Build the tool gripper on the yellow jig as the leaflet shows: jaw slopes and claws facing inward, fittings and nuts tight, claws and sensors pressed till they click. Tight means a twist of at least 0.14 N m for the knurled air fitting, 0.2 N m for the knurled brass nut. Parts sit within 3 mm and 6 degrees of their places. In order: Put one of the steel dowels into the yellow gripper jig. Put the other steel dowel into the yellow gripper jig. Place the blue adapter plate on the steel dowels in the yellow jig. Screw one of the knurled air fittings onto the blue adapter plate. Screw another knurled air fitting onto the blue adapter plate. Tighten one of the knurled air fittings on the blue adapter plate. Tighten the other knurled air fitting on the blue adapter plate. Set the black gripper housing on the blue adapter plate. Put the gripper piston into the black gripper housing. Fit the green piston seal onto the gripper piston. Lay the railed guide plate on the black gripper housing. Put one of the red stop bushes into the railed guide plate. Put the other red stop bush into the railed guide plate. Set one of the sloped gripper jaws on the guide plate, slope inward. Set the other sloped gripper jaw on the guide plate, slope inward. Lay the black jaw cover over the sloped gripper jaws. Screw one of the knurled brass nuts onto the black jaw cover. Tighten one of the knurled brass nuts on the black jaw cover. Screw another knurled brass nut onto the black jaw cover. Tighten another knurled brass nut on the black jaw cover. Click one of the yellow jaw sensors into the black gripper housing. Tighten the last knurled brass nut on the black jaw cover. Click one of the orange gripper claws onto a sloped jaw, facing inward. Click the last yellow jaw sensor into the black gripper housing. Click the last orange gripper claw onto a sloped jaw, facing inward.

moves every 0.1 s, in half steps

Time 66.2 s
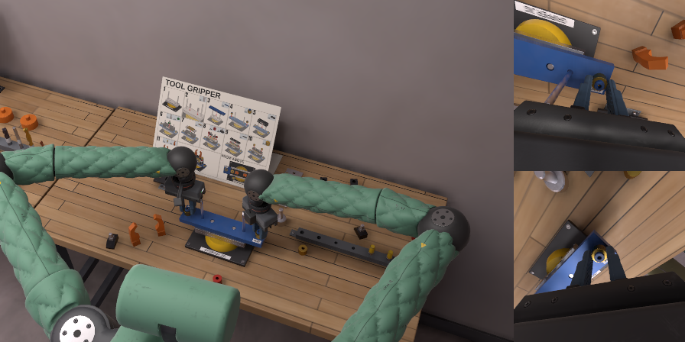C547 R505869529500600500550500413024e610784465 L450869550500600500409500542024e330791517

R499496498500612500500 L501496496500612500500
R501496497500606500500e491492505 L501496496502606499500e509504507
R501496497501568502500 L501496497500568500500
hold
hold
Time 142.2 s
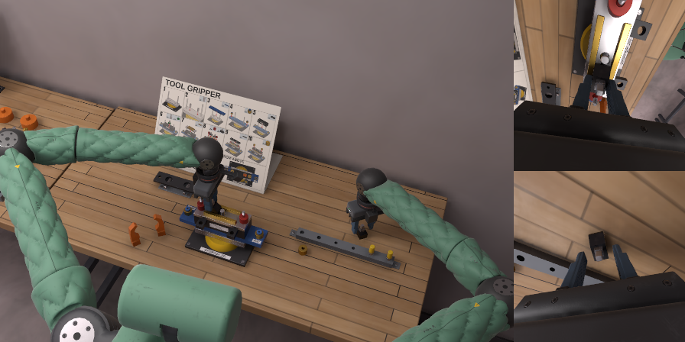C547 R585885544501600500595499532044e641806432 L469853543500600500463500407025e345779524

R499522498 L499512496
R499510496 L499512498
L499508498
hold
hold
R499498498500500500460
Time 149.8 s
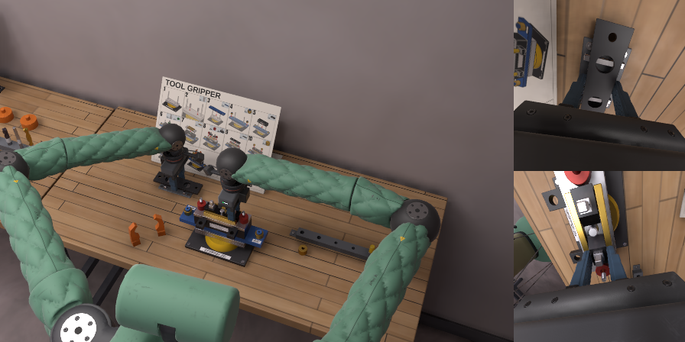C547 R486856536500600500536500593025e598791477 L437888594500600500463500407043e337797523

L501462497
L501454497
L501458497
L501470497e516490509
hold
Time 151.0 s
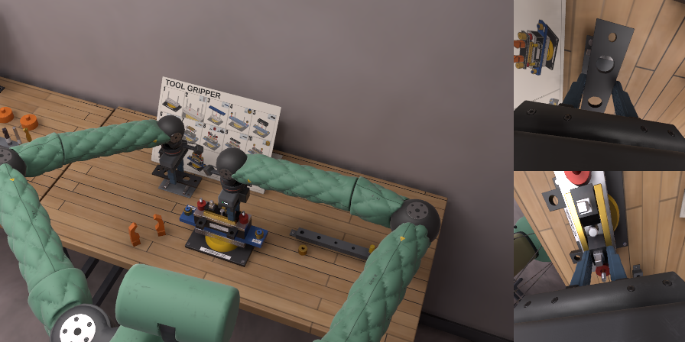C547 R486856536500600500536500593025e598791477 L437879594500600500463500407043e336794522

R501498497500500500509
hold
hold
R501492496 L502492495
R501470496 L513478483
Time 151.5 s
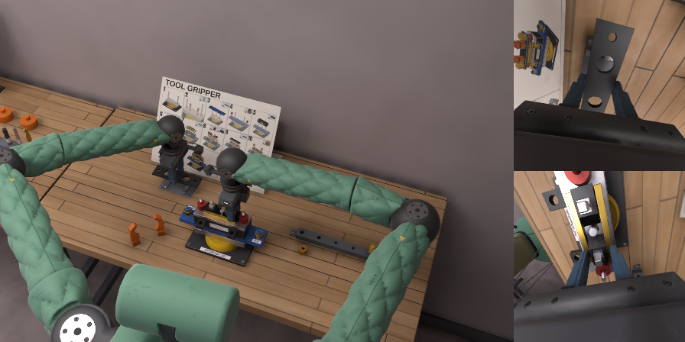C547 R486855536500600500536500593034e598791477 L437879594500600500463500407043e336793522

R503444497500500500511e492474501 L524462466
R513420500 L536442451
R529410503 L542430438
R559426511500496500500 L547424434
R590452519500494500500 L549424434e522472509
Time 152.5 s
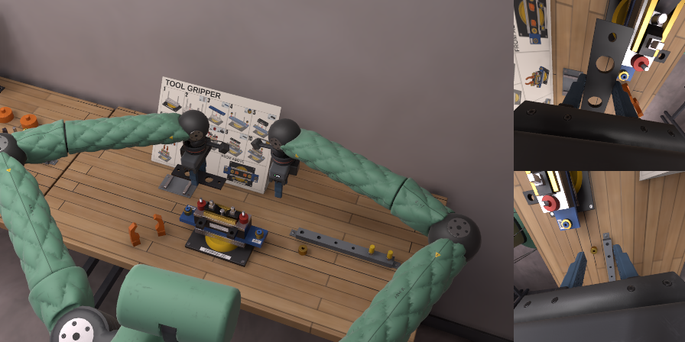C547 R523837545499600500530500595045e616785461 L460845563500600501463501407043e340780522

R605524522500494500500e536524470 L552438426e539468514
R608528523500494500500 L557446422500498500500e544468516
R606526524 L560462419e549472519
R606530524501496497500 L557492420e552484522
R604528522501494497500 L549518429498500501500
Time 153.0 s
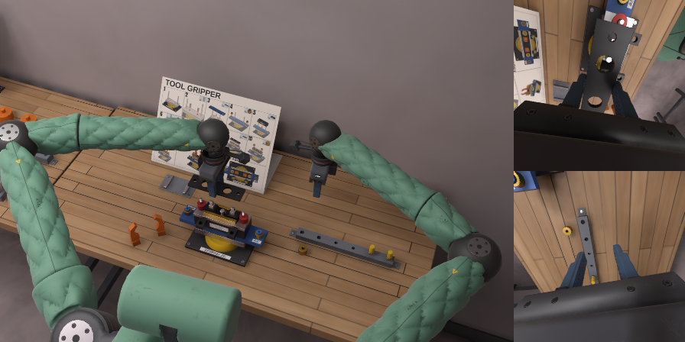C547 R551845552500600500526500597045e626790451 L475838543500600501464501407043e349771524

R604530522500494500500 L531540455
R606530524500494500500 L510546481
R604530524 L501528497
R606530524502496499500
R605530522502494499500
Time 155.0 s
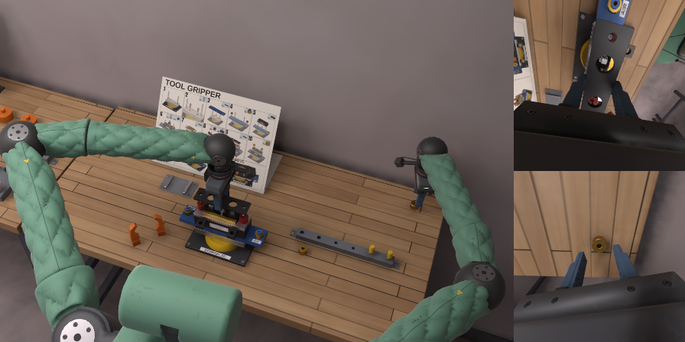C547 R632880572500600500511500599045e633810444 L478845539500600500464500407043e353774527

hold
hold
R497498499 L497498499
R496496499 L496498499
hold
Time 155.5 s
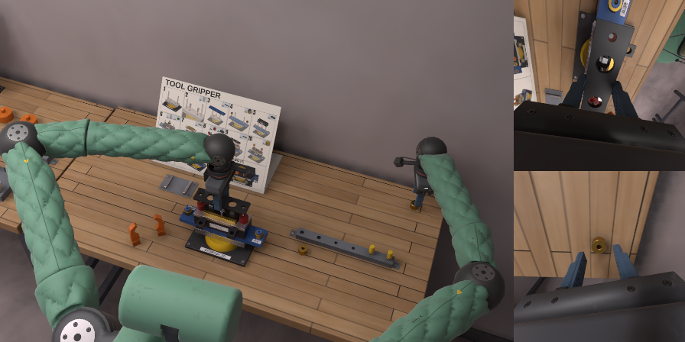C547 R632880572500600500511500599045e632810445 L477846540500600500464500407043e352774527

hold
hold
L501506497
R499502496 L501516497502502499500e514506510
R499522496 L499518496
R499542496 L499512496
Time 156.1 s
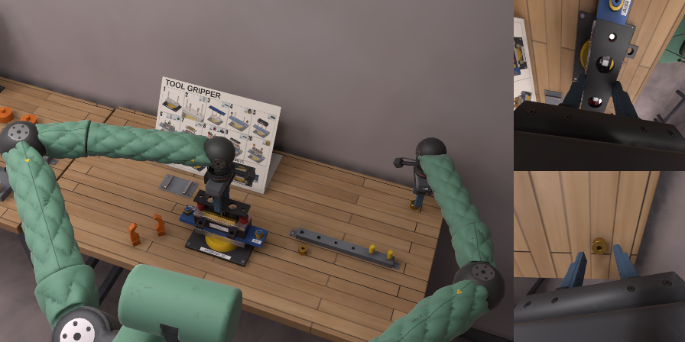C547 R632882572500600500511500599045e632811445 L477849540500600501463501407043e353775527

R497544499 L499518498
R497530499 L500522500
R499514498 L499520498
L499514496
hold
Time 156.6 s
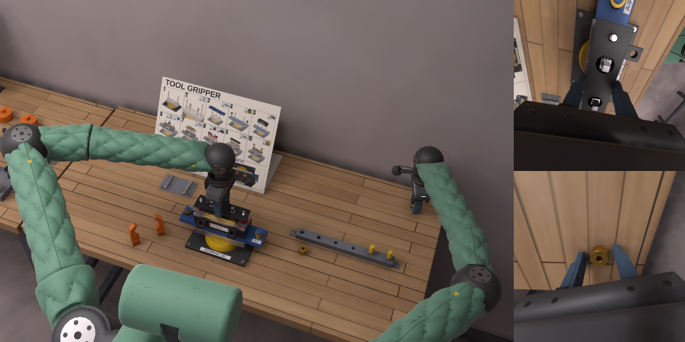C547 R632889572500600500511500599045e632815445 L477854540500600501463501407043e353778528

hold
L499498498
R497496499500500500460
R497496499500500500460
R499496498500500500460
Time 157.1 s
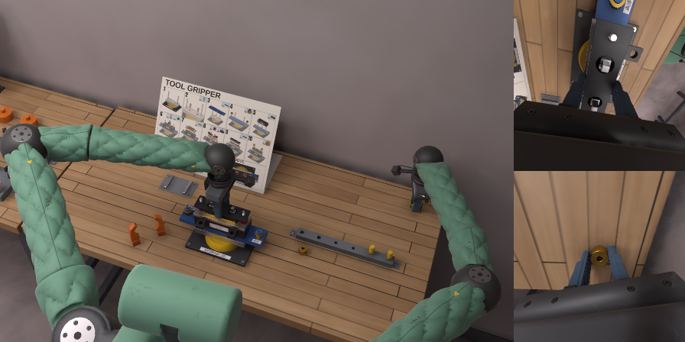C547 R632889572500600500511500599026e632815445 L477854540500600501463501407043e353778528

R499496498500500500471
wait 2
R499488498
R499474498
R499462498
R499460496
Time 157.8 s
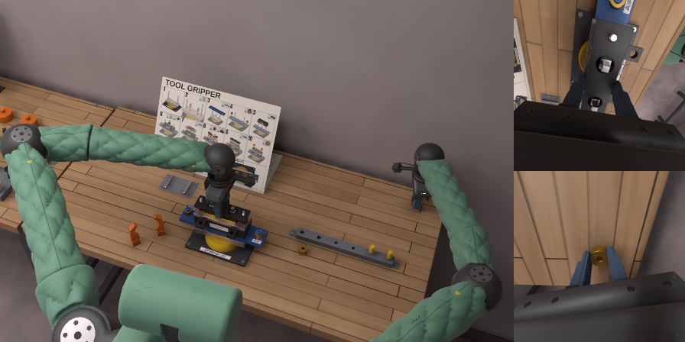C547 R632885572500600500511500599026e632813445 L477854540500600501463501407043e353778528

R499470496
hold
R499492498
hold
hold
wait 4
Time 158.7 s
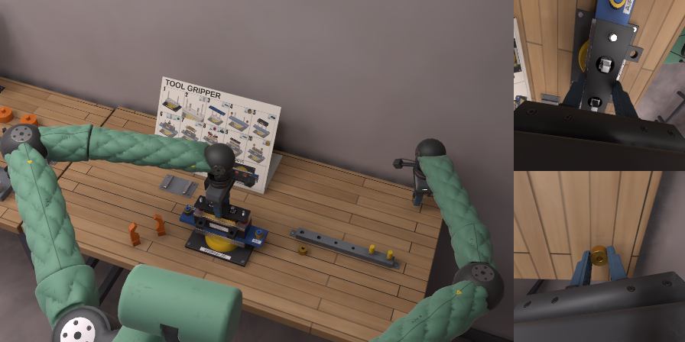C547 R632882572500600500511500599026e632811445 L477854540500600501463501407043e353778528

R478488491500490500500 L499498498500500500510
R454480485502480499500 L499498498500500500509
R431470478502472499500
R417466475500464500500
R408464473498460501500
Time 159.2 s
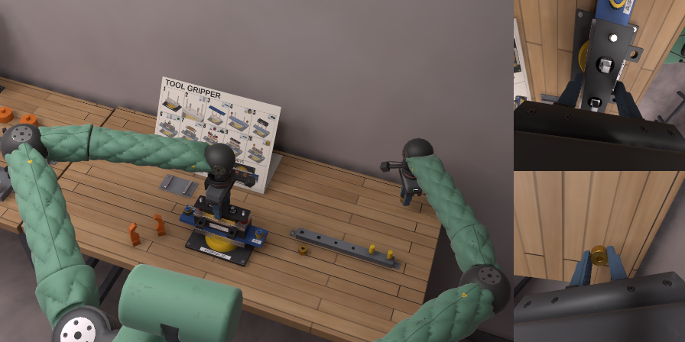C547 R619877568500600501491499600026e635809441 L477855540500600500463500407052e353778528

R410468473498462501500 L499494498
R408466473498462501500e491488512 L499474498e510504505
R410466475500462500500e490486514 L499452503500498500500e508484499
R408464473500460500500 L497446522500488500500e508478497
R409466471500460500500 L495454546500478500500e511484500
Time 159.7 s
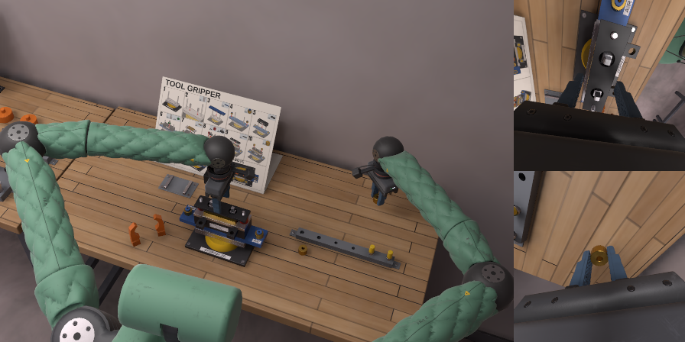C547 R595869562501600501457500590026e635804441 L477847542500600500466500406052e352774527

R410466473499460503500 L494474566500470500500
R408466475499462503500 L493492575500466500500
R408466473498460501500 L492504579500464500500
R410466475500462500500 L492502577502466499500
R410466473500462500500 L491500575503466501500e526502512
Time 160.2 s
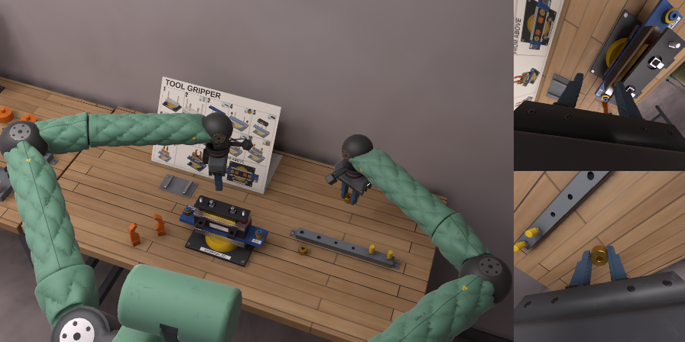C547 R571861555500600500428500569026e633800444 L475845562500600500496500400052e353775528

R411466472500462500500 L492500573501464502500e528502513
R410464473500460500500 L495500574500464500500e533504516
R411466472500462500500 L494502572502466499500
R411466472499462503500 L494500560503472501500
R410466473499460503500e469488537 L496500542503480501500
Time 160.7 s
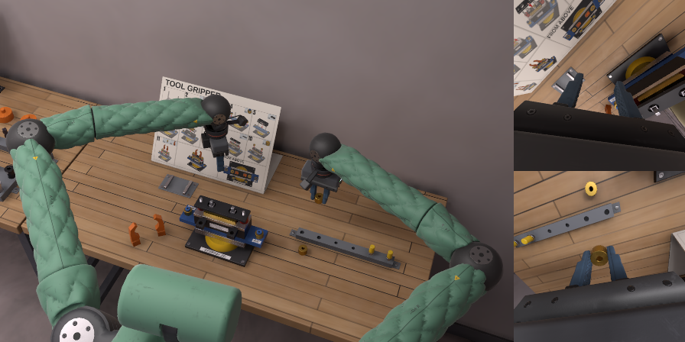C547 R547852548500600500408500540026e628797450 L473846581500600500526500403052e358775530

R412466474500462500500 L499498520502490499500
R411464472500462500500 L499496504
R411464470500460500500
R414466473500462500500
R412466474501462502500
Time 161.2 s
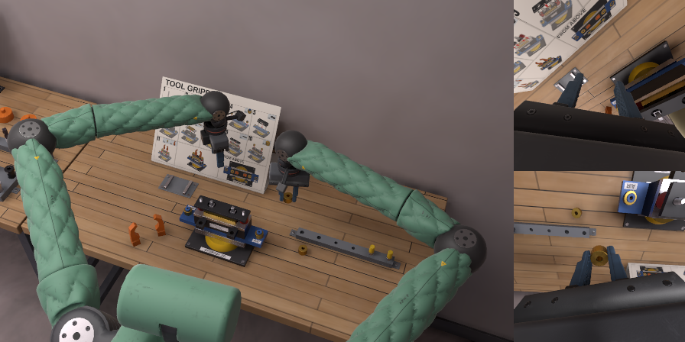C547 R523844542500600500400500505026e619792459 L473846584500600500530500405052e358775530

R412468474501462502500
R411466472500460500500e452488543
R411466472500462500500e448488544
R411476472500462500500e446494545
R418492474500464500500e453506540
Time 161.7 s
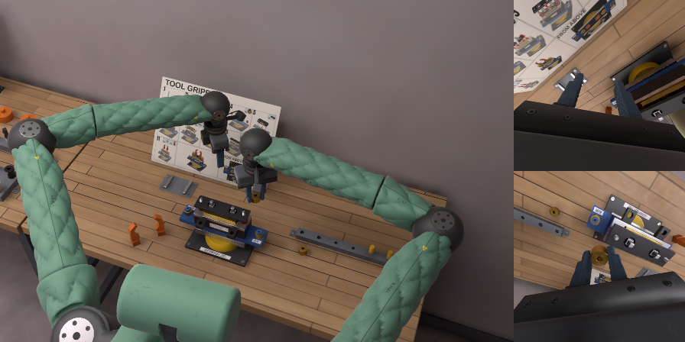C547 R499837535500600500405500469026e607787469 L473846584500600501530501405052e358775530

R452522483501478502500e470522528
R482542492
R501534496
R503510497500500500500
R501496497
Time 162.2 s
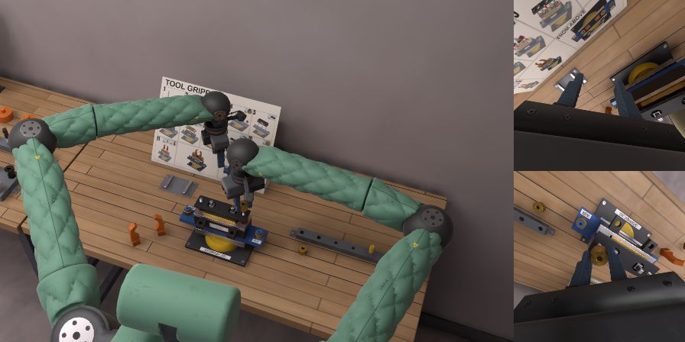C547 R493844533499600500408499460026e604791472 L473846584500600500530501405052e359775530

hold
hold
hold
R504498499 L505496496
R506498498 L505496496
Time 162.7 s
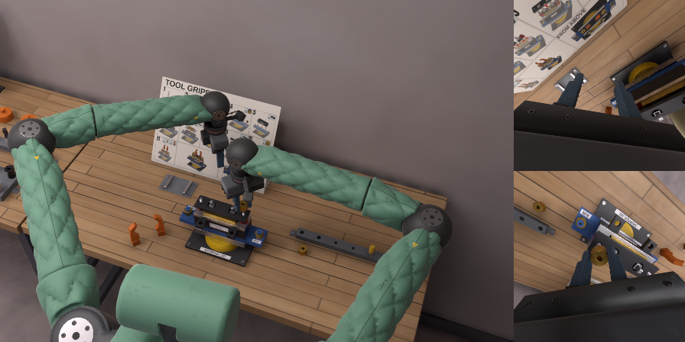C547 R493843533500600500408500460026e604791472 L473846584500600500530500405052e359775530

hold
hold
hold
R499506496
R499518496
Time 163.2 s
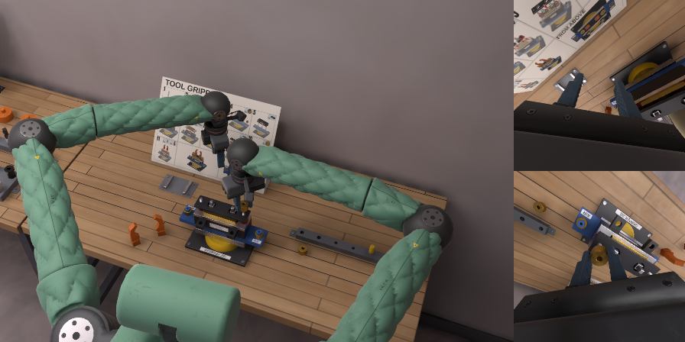C547 R493844533500600500408500460026e604791472 L473846584500600501530501405052e359775530

R501520496
R501514496
R501510496
R501510497499508498500
R501506497499544498500
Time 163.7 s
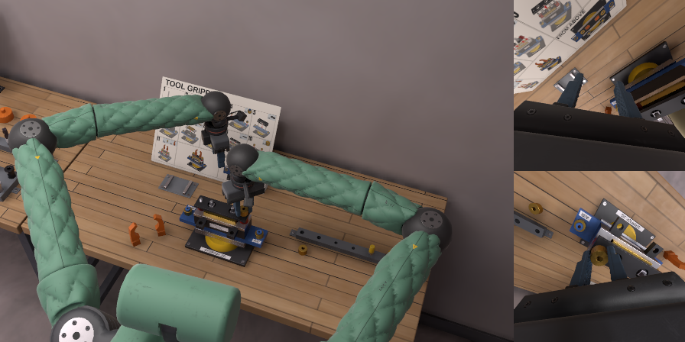C547 R493849533500600500408500462026e604794472 L473846584500600501530501405052e359775530

R501502497500586500500
R501498496500608500500e498492501
R501498496500612500500
R501498496500610500500
R501498496500610500500
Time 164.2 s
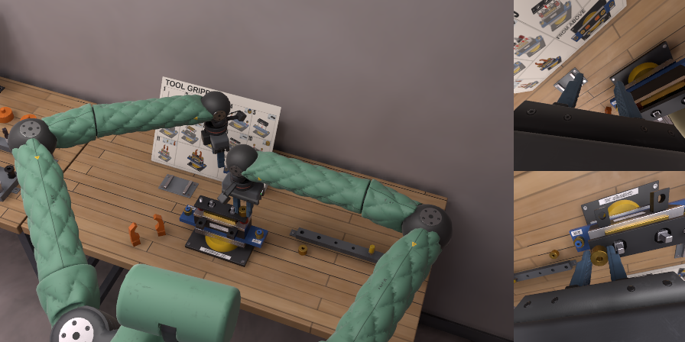C547 R493849533500600500413500549026e604791472 L473846584500600500530500405052e359775530

R501498496500612500500e496490501
R501498496500610500500
R501498496500610500500
R501498496500612500500
R502498495500614500500e494488502
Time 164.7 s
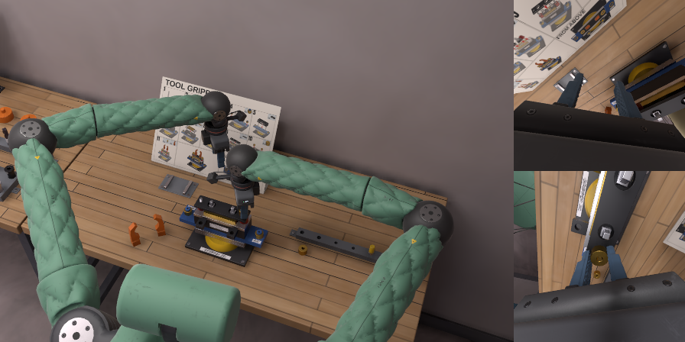C547 R493850533500600500495500600026e603787472 L473846584500600500530500405052e359775530

R502498495500612500500
R502498495500610500500
R502498495500612500500e492488503
R502498495500614500500
R502498493500614500500
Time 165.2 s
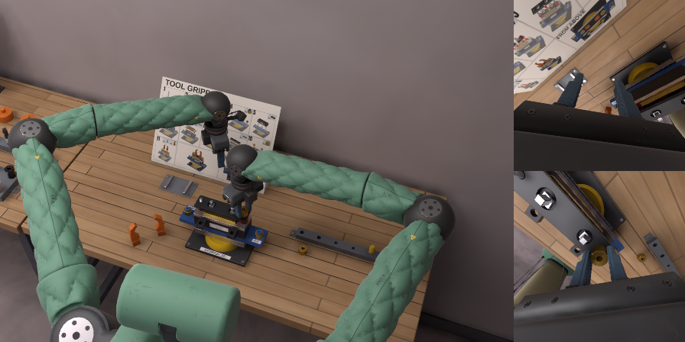C547 R493850534500600500583500555026e603781471 L473846584500600500530500405052e359775530

R500498494500610500500e491486503
R500498494498610501500
R500498494498608501500
R500498494500612500500e490482501
R500498494500610500500
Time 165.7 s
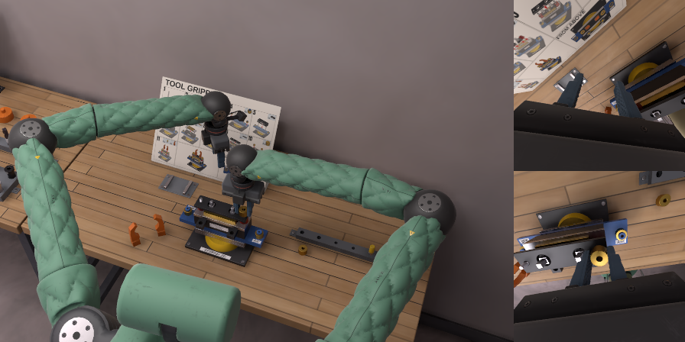C547 R493850534500600500591500458026e601774470 L473846584500600500530501405052e359775530

R500498494498610501500
R500498494499610503500
R500498494500612500500e486478503
R500498494500610500500
R498498494500602500500
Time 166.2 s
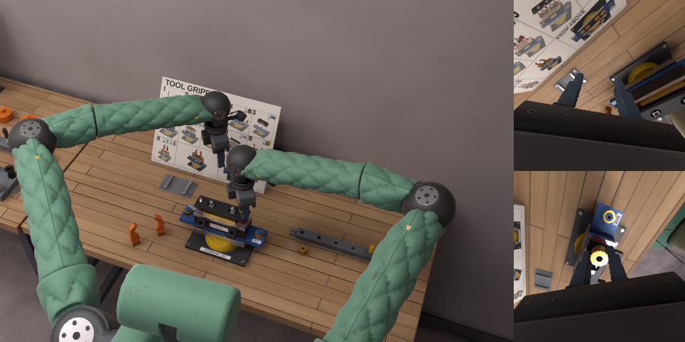C547 R493850533500600500513500401026e599766469 L473846584500600501530501405052e359775530

R498498494500566500500
R499498496501524502500
hold
hold
R501498496500498500510
R499498496500498500505
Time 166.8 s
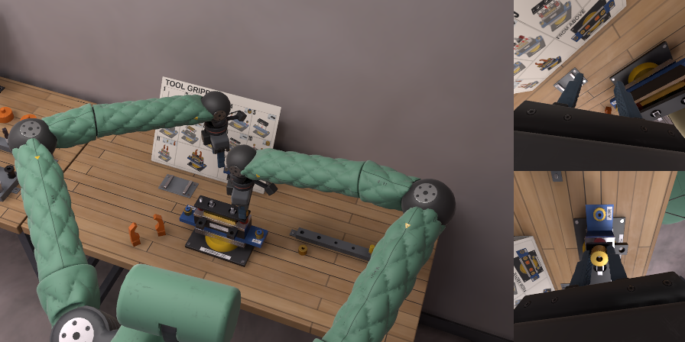C547 R493850533500600500483500401026e598764469 L473846584500600501530501405052e359775530

hold
R501498496
hold
hold
hold
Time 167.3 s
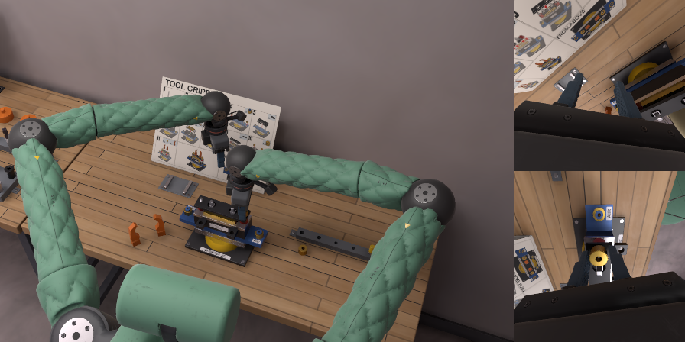C547 R493850533500600500484500401031e598764469 L473846584500600501530501405052e359775530

hold
R499496498500494500500
R499496498500454500500e499520509
R501498496500412500500
R503498497500392500500
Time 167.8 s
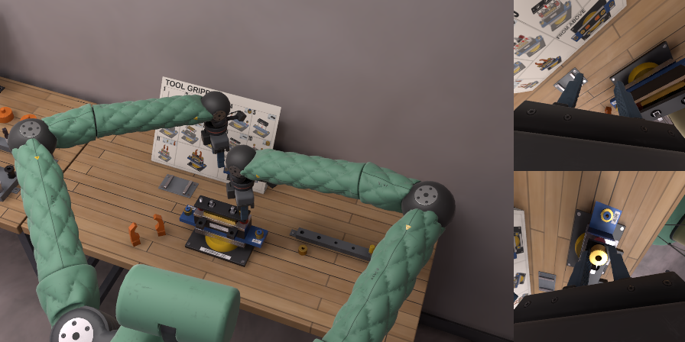C547 R493850533500600500525500403031e599767469 L473846584500600500530500405052e359775530

R501498497500390500500
R501496497500384500500e504540511
R501498496500384500500
R501496497500386500500
R501498497501386502500e503536509
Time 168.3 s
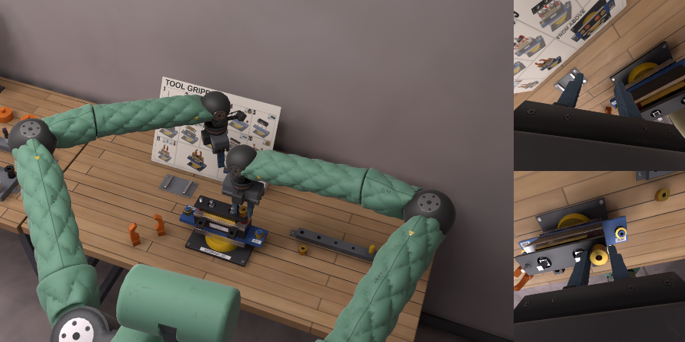C547 R493850533500600500596500472031e601775470 L473846584500600501530501405052e359775530

R501498497501386502500
R501496497502386499500
R501498497502386499500
R501496497500386500500
R501498497500388500500e497532510
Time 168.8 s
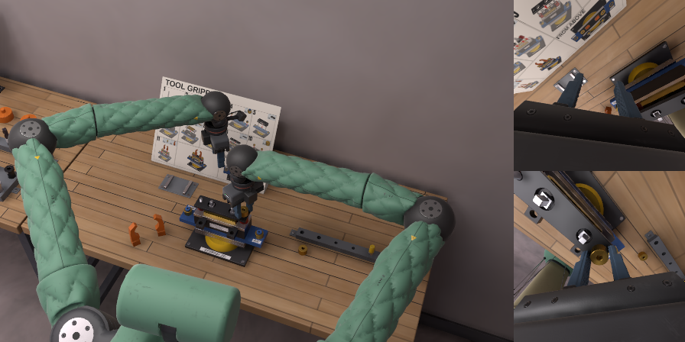C547 R493850533500600500573500569031e603782471 L473846584500600501530501405052e359775530

R499498498500388500500
R501496496500386500500
R501496496500386500500e500526506
R501498497500388500500
R501498497500390500500
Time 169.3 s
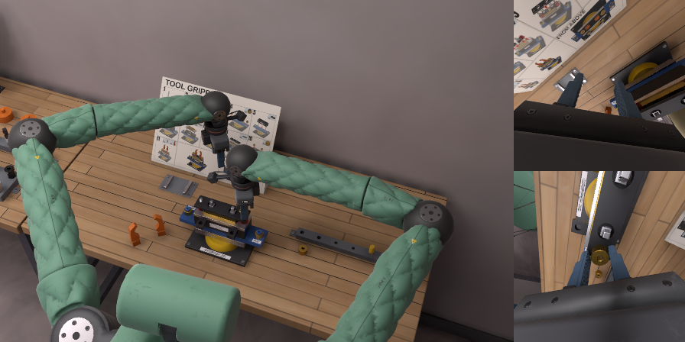C547 R493850533500600500478500598031e603787472 L473846584500600501530501405052e359775530

R501498497500388500500
R501496497501388502500e498522505
R501496497500386500500
R501496497500388500500
R499498496500388500500
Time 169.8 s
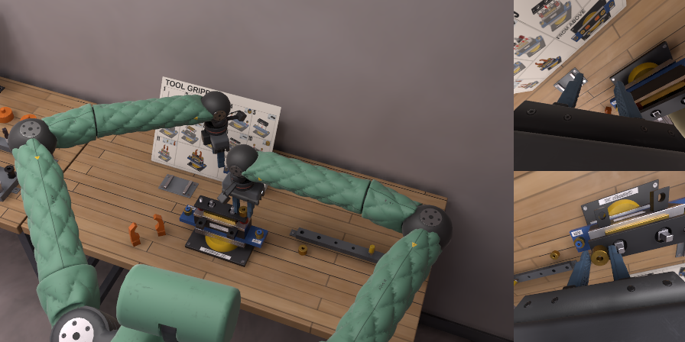C547 R493849533500600500405500531031e604791472 L473846584500600501530501405052e359775530

R501498497500384500500e498520505
R501496497500388500500
R501496497500388500500
R501498496502386499500
R501498497502396499500
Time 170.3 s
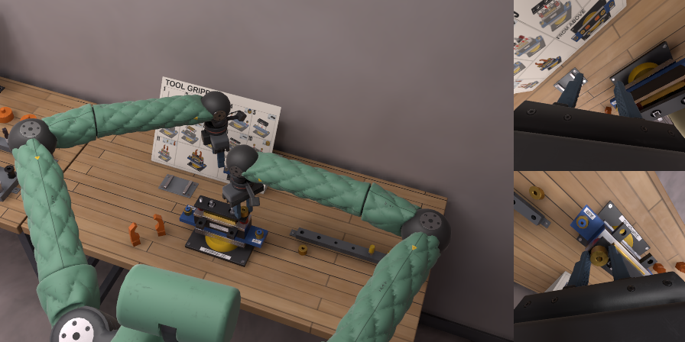C547 R493850533500600500424500435031e604795473 L473846584500600500530500405052e359775530

R501496497500434500500e494514506
R499496498500474500500
R501498497500496500500
R501498496500500500469
hold
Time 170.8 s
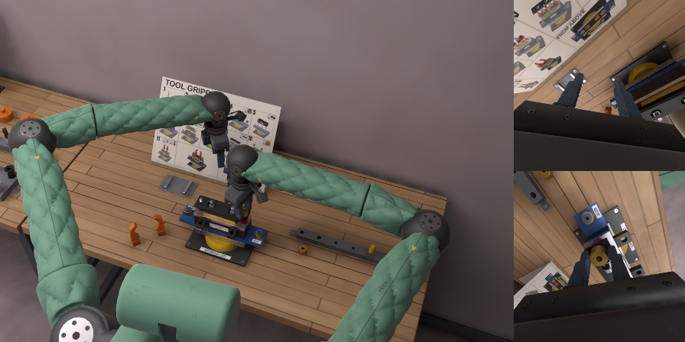C547 R493849533500600500439500421031e604796473 L473846584500600500530500405052e359775530

hold
hold
R501498496500508500500
R501498496500546500500
R501498496500588500500e498494501
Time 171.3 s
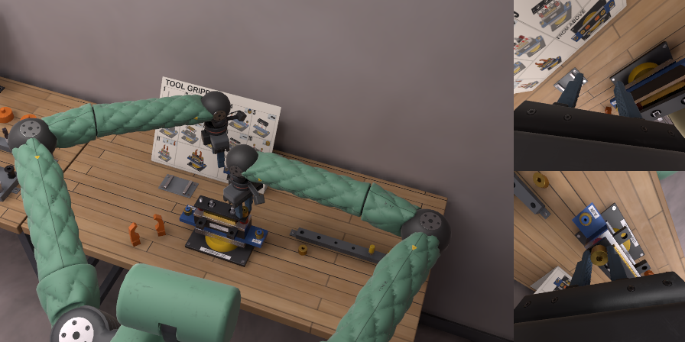C547 R493849533500600500423500436026e604796473 L473846584500600501530501405052e359775530

R501498496501608502500
R501498496500614500500
R501498496500612500500
R501498496500614500500e493494505
R501498496500616500500
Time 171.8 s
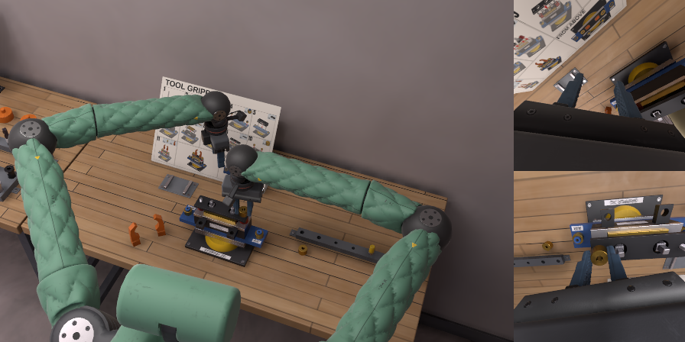C547 R493849533501600500405500533026e604792472 L473846584500600500530500405052e359775530

R501498496501616502500
R501498496501614502500e496492501
R501498496500614500500
R501498496500616500500
R501498496500616500500e496490501
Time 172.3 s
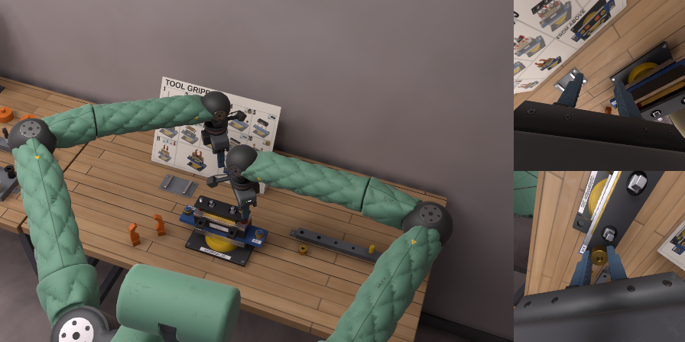C547 R493850533500600500480500598026e603788472 L473846584500600500530500405052e359775530

R502498495500614500500
R502498495500614500500
R502498495500616500500e494490502
R502498495500614500500
R502498495500616500500
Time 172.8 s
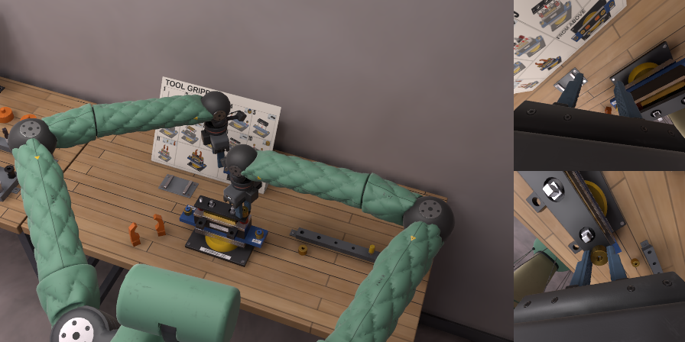C547 R493850534500600500574500568026e603783471 L473846584500600500530500405052e359775530

R502498493500614500500e492486503
R502498493500614500500
R500498494500612500500
R500498494500614500500e492482501
R500498494501614502500
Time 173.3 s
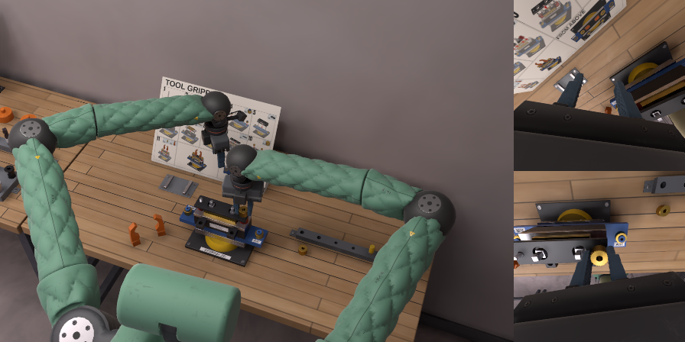C547 R493850534500600500595500470026e601776470 L473846584500600500530501405052e359775530

R500498494500616500500
R500498494500612500500
R500498494501612502500e488480502
R500498494501612502500
R500498494500616500500
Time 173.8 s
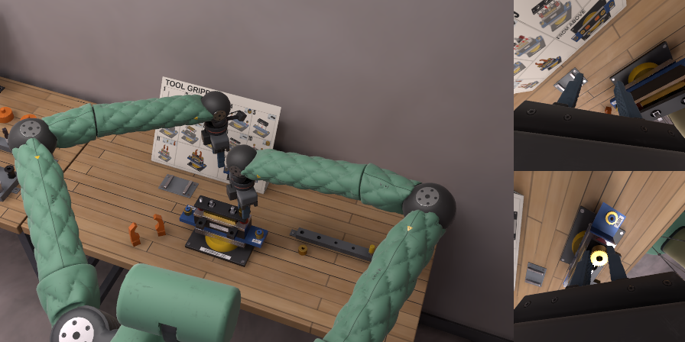C547 R493850533500600500524500403026e599768469 L473846584500600501530501405052e359775530

R500498494500606500500
R498498494501568502500
hold
R499498496500506500500
hold
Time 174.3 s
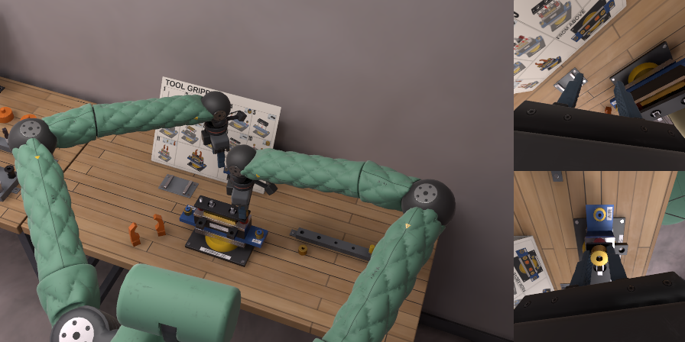C547 R493850533501600500483500401026e598765469 L473846584500600501530501405052e359775530

hold
R499498496500500500510
R499498496501500502505
hold
R501496497500500500500
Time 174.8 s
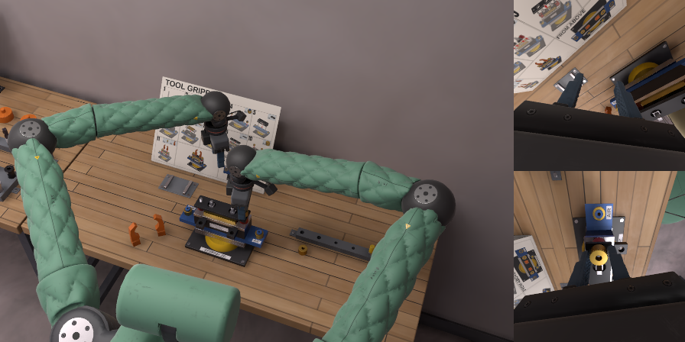C547 R493850533500600500483500401031e598765469 L473846584500600501530501405052e359775530

R503496497500492500500
R501496497500454500500e497520510
R501498497500412500500
R501498496500390500500
R503498497500386500500
